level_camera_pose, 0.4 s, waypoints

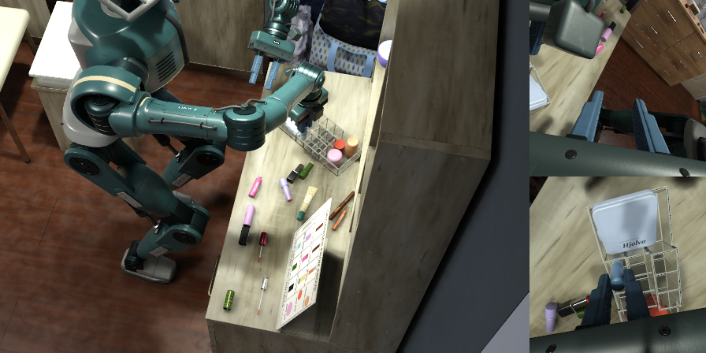R 119 1646 1148, 0 100 2, 72 -2 69, 16. L 3 1560 1223, -29 50 -82, -88 -48 1, 36. Base. Camera 1722, 1 86 52, 100 -1 0
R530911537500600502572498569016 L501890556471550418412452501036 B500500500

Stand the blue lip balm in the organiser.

R530913537500600502572498569000 L501890556471550418412452502036
